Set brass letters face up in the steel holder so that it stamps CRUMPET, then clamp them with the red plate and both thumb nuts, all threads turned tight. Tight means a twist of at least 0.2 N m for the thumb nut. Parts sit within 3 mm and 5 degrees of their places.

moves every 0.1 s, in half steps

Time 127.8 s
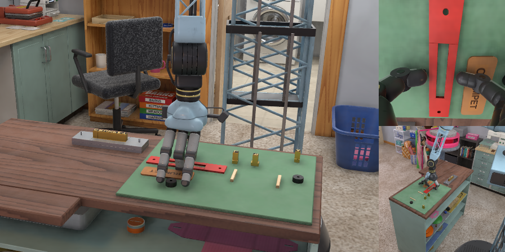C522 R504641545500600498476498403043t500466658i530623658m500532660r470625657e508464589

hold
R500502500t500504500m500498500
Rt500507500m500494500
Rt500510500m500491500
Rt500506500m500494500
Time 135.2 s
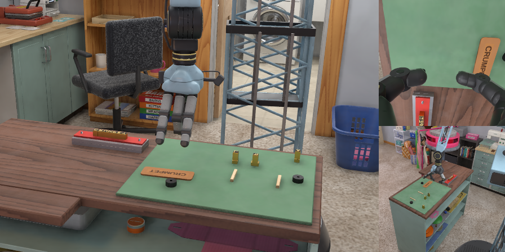C522 R504622556500600497482497402044t500465658i530625657m500532660r470625656e504443596

R610500451500494500500
R608500450500494500500
R607500452
R609500453500496500500
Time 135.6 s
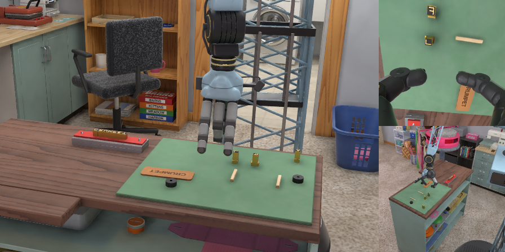C522 R525622547500600497485498401044t500465658i530625657m500532660r470625656e524442584

R610500451500494500500e585504463
R610498451499494502500e584506468
R609500453499494502500e582508471
R609502453e583512474
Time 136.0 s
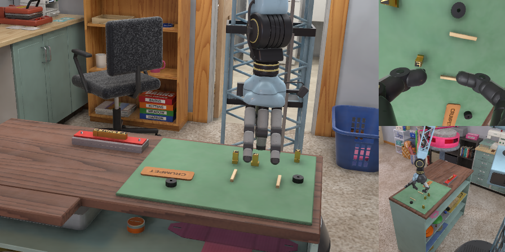C522 R552622535500600497489497401044t500465658i530625657m500532660r470625656e542444577

R606508451500498500500
R597522457500498500500
R579534464
R548542479
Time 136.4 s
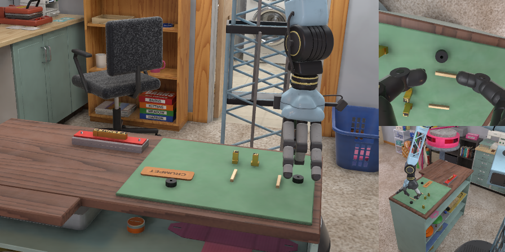C522 R571627526499600498490498401044t500465658i530625657m500532660r470625656e558450572

R518540491
R503524499
hold
R499500502
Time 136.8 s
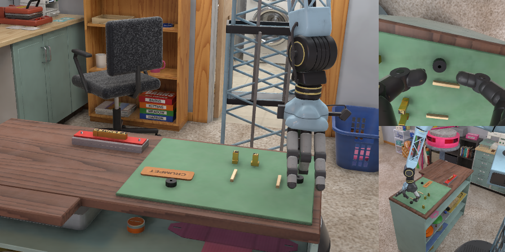C522 R572632525500600497490497401044t500465658i530625657m500532660r470625656e560456570

hold
hold
hold
R499520502
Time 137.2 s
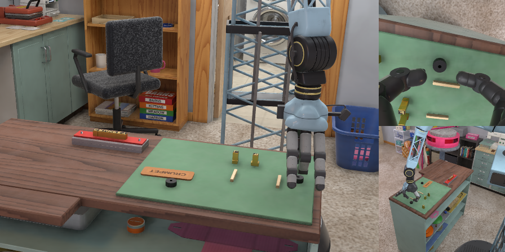C522 R572632525500600497490497401044t500465658i530625657m500532660r470625656e560456570

R501540503500498500500
R501544503
R499534502
R499518502
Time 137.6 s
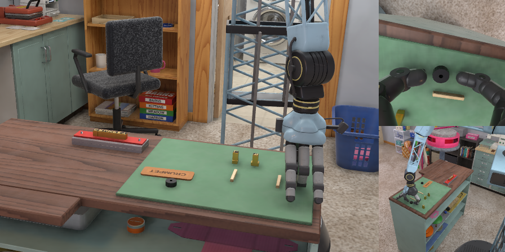C522 R572641526500600497491497400044t500465658i530625657m500532660r470625656e561464569

hold
hold
hold
R500502500t500505500m500496500
Rt500509500m500493500
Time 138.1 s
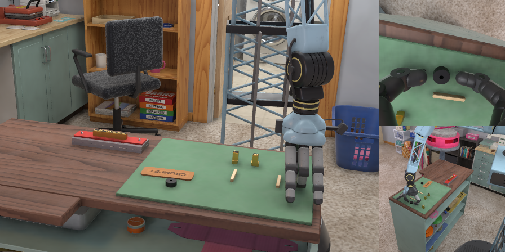C522 R572641526500600497491497400040t500467658i530625657m500530660r470625656e561464569

Rt500512500m500490500
Rt500508500
Rt500500499i500499501m500497498r500498502
Rt500501498i500495504m500494497r500494505
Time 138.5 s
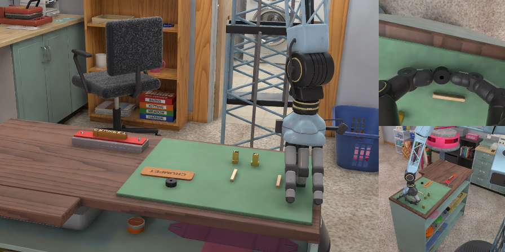C522 R572641526500600497491497400025t500474658i530624657m500522659r470624657e561464569

Rt500504498i500493506m500491496r500493506
Ri500493506r500492506
Rt500506498i500492506m500493497r500492506
R500498500i500492506m500493498r500492506
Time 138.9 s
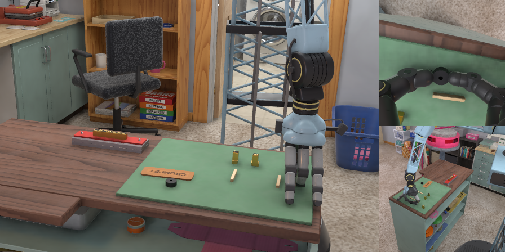C522 R572641526500600497491497400021t500476657i530615665m500519658r470615664e561464569

R500492500t500506498i500492506r500492505
R501482503i500492505m500492497r500492505
R499466502t500506498m500491497r500492505
R496448499i500497502m500491496r500492505
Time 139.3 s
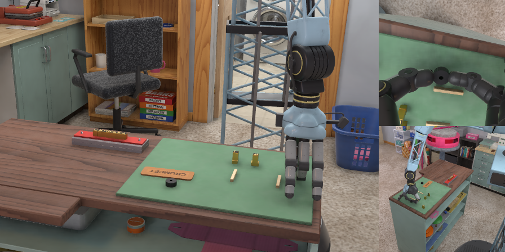C522 R572635526500600497491497400020t500476657i530605671m500520659r470606671e561460570

R477428509i500495503r500492505
R454420522500496500500r500491504
R421438536500488500500i500498501r500494503
R395464548503482499500i500499500r500495502
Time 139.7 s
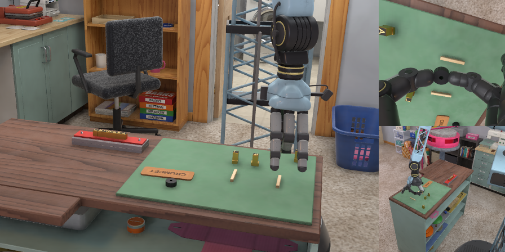C522 R559621532499600496497496400020t500476657i530602674m500520659r470596675e554445574

R385486553503478499500
R382498553501474498500i500498501e387494535
R384500554500474500500i500496502e386498541
R382500553500474500500e389498546
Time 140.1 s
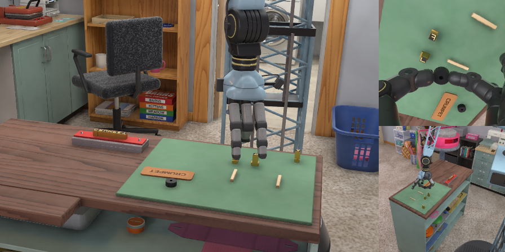C522 R534620544500600497516497401020t500476657i530599675m500520659r470595676e530442581

R385500553501474498500e390502552
R385500553503476499500e390502559
R382500553502476501500e392502567
R383498552500476500500e391506576
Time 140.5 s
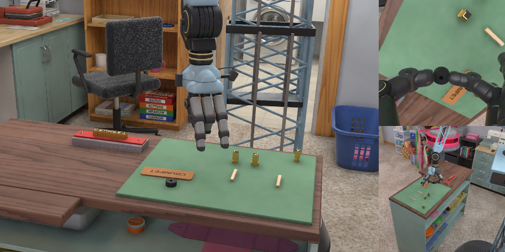C522 R508620555501600498535498406020t500476657i530598675m500520659r470595676e507442594

R385500553500476500500e394510583
R385500553500474500500
R385504553500476500500
R386510551498478499500i500498500
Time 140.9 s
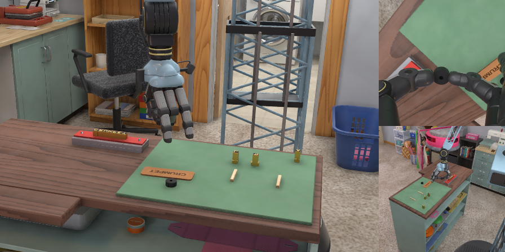C522 R483621567502600498552497415020t500476657i530597675m500520659r470595676e484445613

R399528546498486499500
R418548539499492502500i500498501
R454554522
R484548506
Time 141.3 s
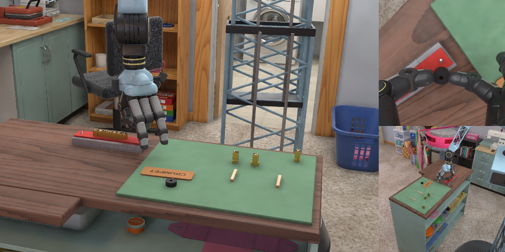C522 R468630574502600498557497418020t500476657i530595676m500520659r470594676e472456626

R500528500
hold
hold
R500500500
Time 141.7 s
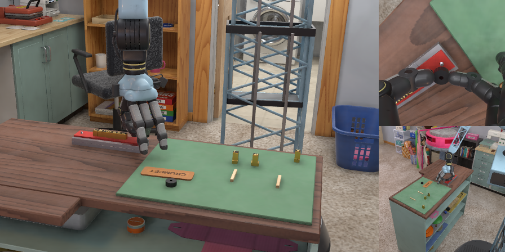C522 R468633574501600497557497418020t500476657i530595677m500520659r470594676e473459624

hold
R504504501503500499500
R508506503506500502500
R509506504508500503500e510504485
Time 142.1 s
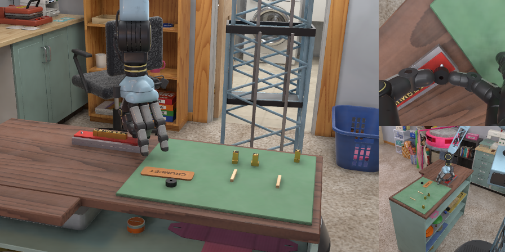C522 R469634574501600500557500418020t500476657i530595677m500520659r470594676e474459623

R509506504508500503500e510504485
R507506504506500502500
R503506502
R502506501
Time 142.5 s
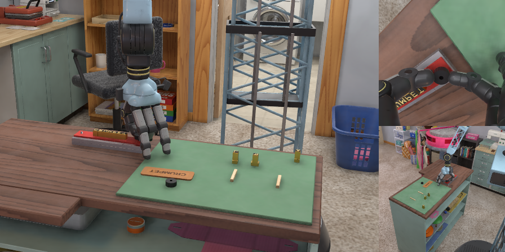C522 R470635575500600504557503418020t500476657i530595677m500520659r470594676e475461620

R500506500
R500504500
R500504500
R498504499
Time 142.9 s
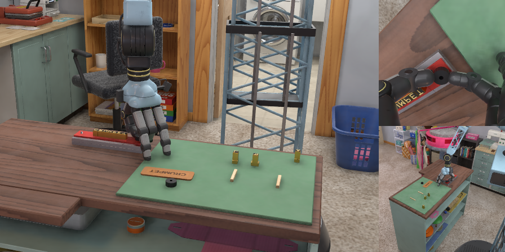C522 R470636575500600504557503418020t500477657i530595677m500520659r470594676e475462620

R500500500
hold
hold
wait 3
R498500499500506500500
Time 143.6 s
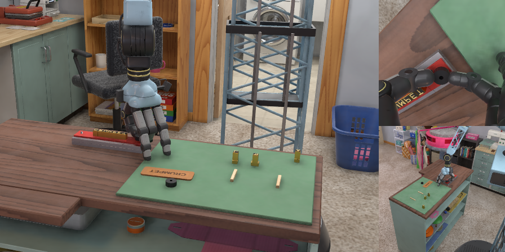C522 R470636575500600504557503418020t500477657i530595677m500520659r470594676e476461620

R498502499500542500500
R498502499500582500500
R497502498500600500500
R496502499500602500500
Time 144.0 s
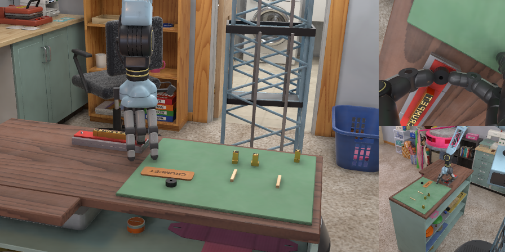C522 R470636575501600503510503401020t500476657i530595677m500519659r470594676e479460616

R496502499500602500500
R496502499502604501500
R496502499500604500500e517494482
R496502499500596500500
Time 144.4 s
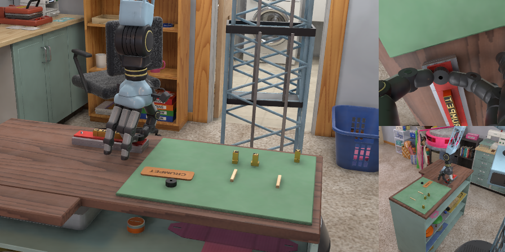C522 R470636575503600502437503422020t500476657i530595677m500519659r470594676e483459611

R496500499500558500500
R496500499500520500500
hold
hold
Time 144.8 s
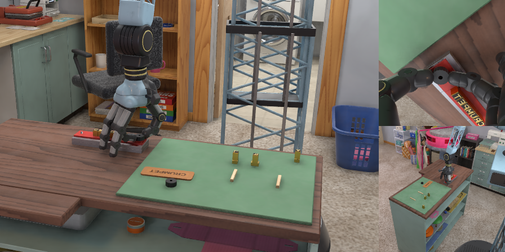C522 R470636575503600501419503441020t500476657i530595677m500519659r470594676e484458610

Rt500503499m500496498
Rt500501500m500499500
Rt500499500m500501500
R497500501
Rt500499500m500501500
R498498499m500502500
R501494498497492505500t500495500i500502499m500505500r500502499
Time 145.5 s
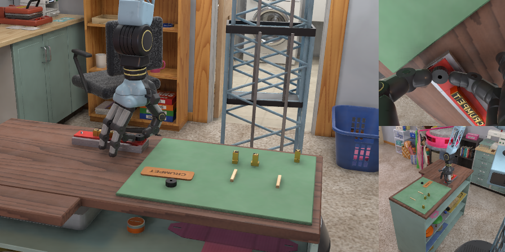C522 R470636575503600501419503441024t500473658i530595677m500520659r470594676e484458610

R506488499494482513500t500492500i500515491m500509500r500515492
R506482502490458515500i500522487m500508501r500517491
R503480502487438513500t500497500i500522486r500516490
R499480504483428510500t500501500i500514490r500515490
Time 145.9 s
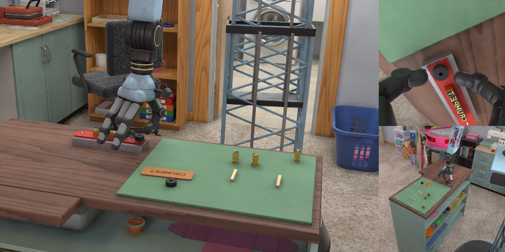C522 R470632575495600493440491420039t500466658i530615665m500529660r470610668e489452606

R498484503483430510500t500501500i500508493r500512491
R497496491487450505500i500505496r500509493
R495506475492474502500
R505512472497490501500i500502498r500505496
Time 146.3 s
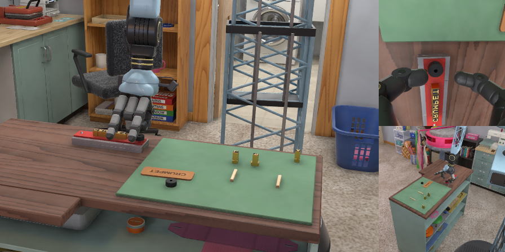C522 R469631572495598481476481405039t500467658i530624658m500530660r470622660e485451610

R520512470r500503497
R518508462
R503508456
R480508465t500501502
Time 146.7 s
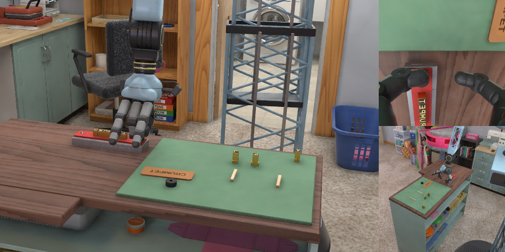C522 R472632565495598482477481405039t500467656i530624657m500530660r470625657e488453607

R467508480
R462508503t500500503
R464508521
R479508539
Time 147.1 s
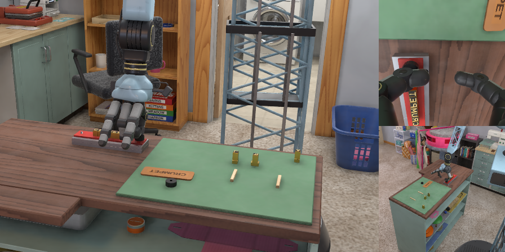C522 R465632564495598483476482405037t500470657i530625657m500530660r470625657e482455613

R496508545t500498502
R516508537t500496503
R530508523t500495503
R537508499t500494503
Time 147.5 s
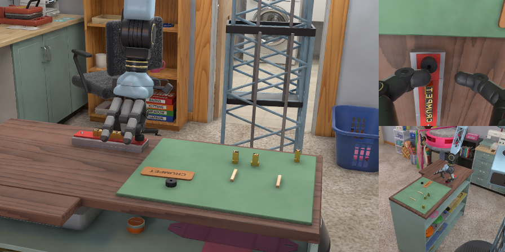C522 R467632571495598481477481405035t500471657i530625657m500530660r470625657e483453612

R537508477t500493503
R522508460
R503510456t500495503
R482510466
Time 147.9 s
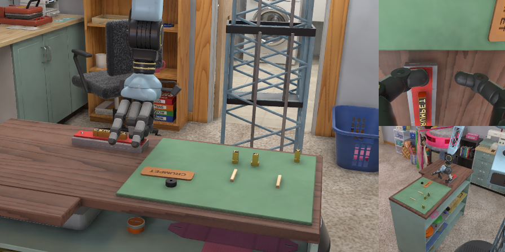C522 R472632565495598482477482405040t500466657i530625657m500530660r470625657e487453607

R468510479t500498504
R463510501
R465510523
R480510540
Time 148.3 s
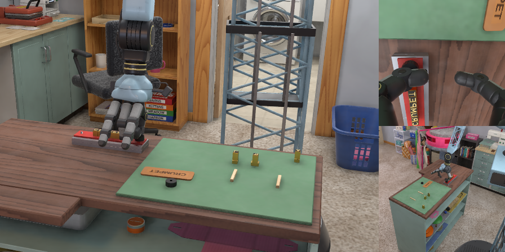C522 R465632564495598482476482405038t500468658i530625657m500530660r470625657e482455613

R498510547
R516510537
R530510523
R537510499t500494503
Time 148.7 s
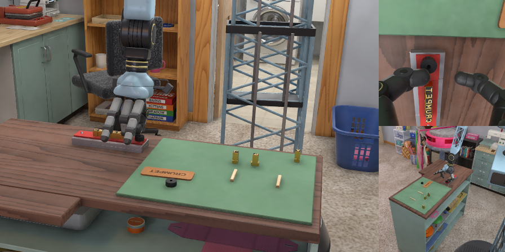C522 R467632571495598482477481405036t500470658i530625657m500530660r470625657e483453612

R536510479
R521510461t500494503
R503510456
R482510462t500498503
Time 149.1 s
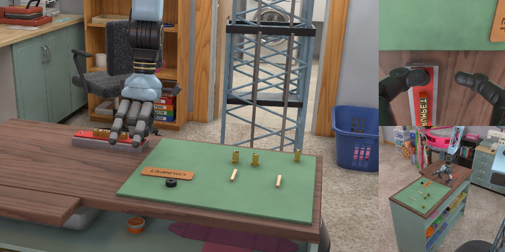C522 R472632567495598482477482404042t500464658i530625657m500530660r470625657e488453607

R465512477t500500503
R460512502t500500503
R464510524t500500503
R480510540
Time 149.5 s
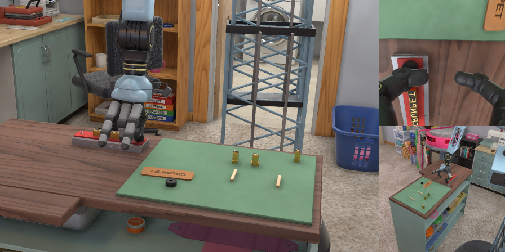C522 R465632564495598483476482405038t500468658i530625657m500530660r470625657e482455612

R496510545
R502510533
Rt500495503
Rt500494503
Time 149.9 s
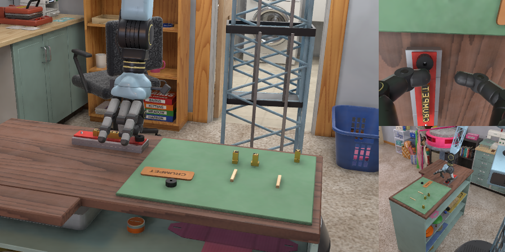C522 R465632570495598481477481405035t500471658i530625657m500530660r470625657e481454614

Rt500493503
R501508506t500492503
R514508512
R529508515t500491504
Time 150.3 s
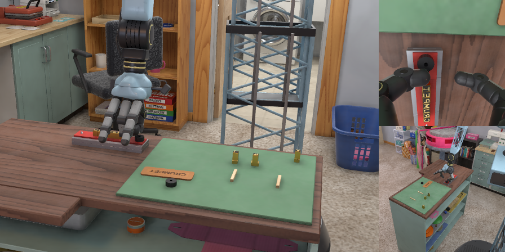C522 R466632570495598482477481405036t500470657i530625657m500530660r470625657e482454613

R537508499
R536508479t500492504
R521508461
R501510455
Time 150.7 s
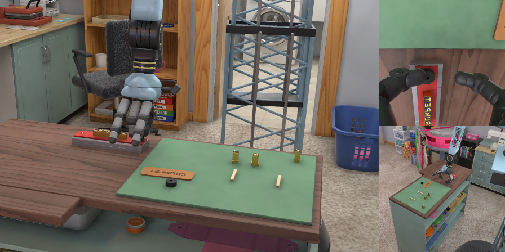C522 R472632568495598482477482405043t500463658i530625657m500530660r470625657e487453608

R480512462t500499503
R465514477t500501502
R459512504t500502502
R466512525t500501502
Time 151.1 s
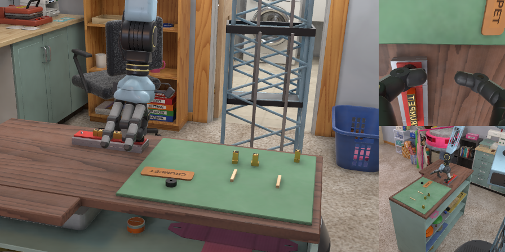C522 R467632563495598483476482404040t500466658i530625657m500530660r470625657e484455611

R480512540
R499510545
R516508537
R530508523
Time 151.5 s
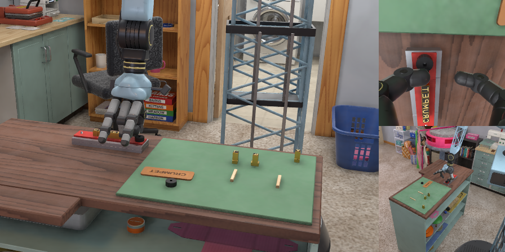C522 R465633570495598482477481405036t500470658i530625657m500530660r470625657e482454613

R536508500t500495503
R536508479
R521508461t500495503
R505510453
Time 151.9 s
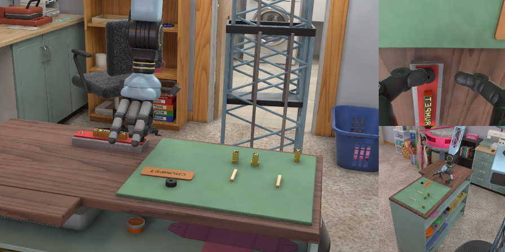C522 R472632568495598482477482404041t500465658i530625657m500530660r470625657e487453608

R485512458
R469512474t500501502
R461512500
R465512523t500502502
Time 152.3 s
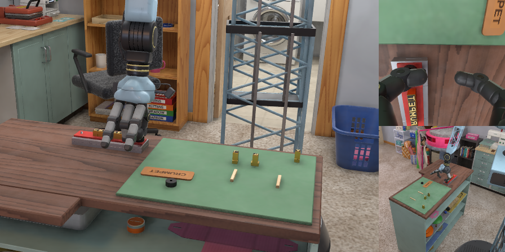C522 R467632563496598483476482404040t500467658i530625657m500530660r470625657e484455611

R478510540
R496510545
R516508537
R530508523t500495503
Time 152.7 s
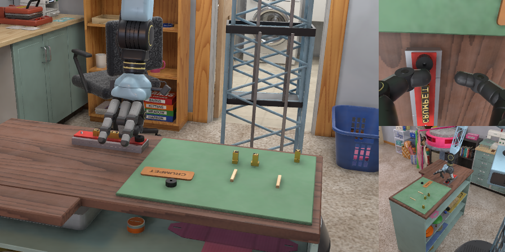C522 R466633570495598482477481405035t500471657i530625657m500530660r470625657e482454613

R539508500t500494503
R538508480t500493503
R523508462t500493504
R506508456
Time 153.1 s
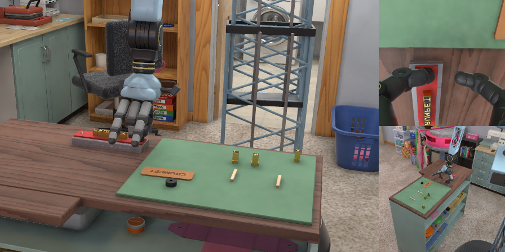C522 R472632568495598482477481404039t500467658i530625657m500530660r470625657e487453608

R496504463t500496503
R490498479497500501500t500498503
R491494513498492499500t500500502
R494494544501482498500t500501501
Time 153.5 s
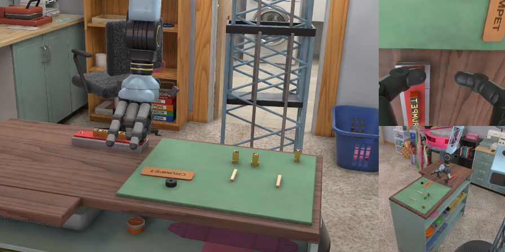C522 R471631564496598482479482404043t500464660i530625657m500530660r470625657e486453609

R496496560503470499500t500502499
R497500554507456500500t500503498e450502560
R500502532512438501500t500503498
R498502511515422503500
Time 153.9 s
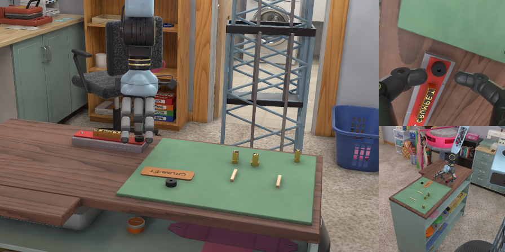C522 R470631575501599487513487402040t500466659i530625657m500530660r470625657e476453621

R496502499515424503500t500502499
R499502497512436503500t500501499
R499500497508460503500
hold
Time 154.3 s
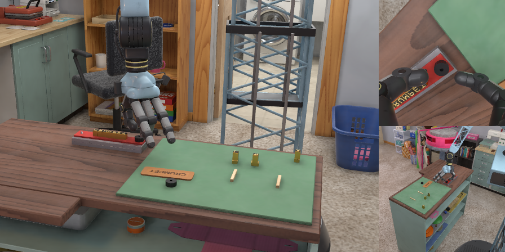C522 R470631575502600497557497418039t500468658i530625657m500530660r470625657e470459628

hold
hold
hold
R503500499
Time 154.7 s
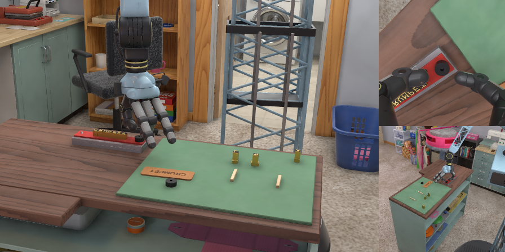C522 R470631575502600498557497418039t500468658i530625657m500530660r470625657e470459628

R503502499
hold
hold
hold
R502512501t500503500m500498500
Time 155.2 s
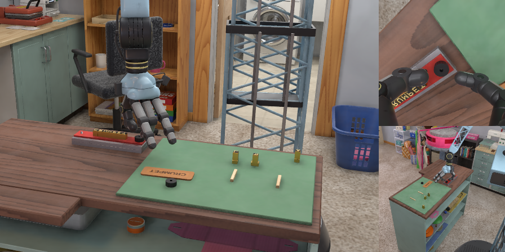C522 R470632575502600498557497418039t500468658i530625657m500530660r470625657e470459628

R502522501t500505500m500495500
R502524501
R499516502t500504500m500495500
Rt500503500m500495500
